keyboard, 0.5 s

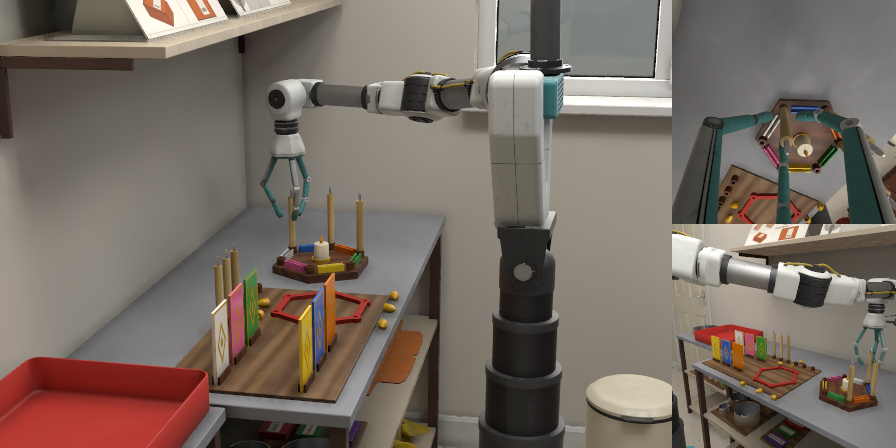R -119 670 2524, 3 100 0, 98 -3 -20, 41, tips 0 -27 200, 24 14 200, -24 13 200. Base. Camera 793, 0 27 96, 100 1 0

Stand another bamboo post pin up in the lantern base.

> a4 r49 s79 z45 thumb 0 -17 0 index 14 7 0 middle -14 8 0
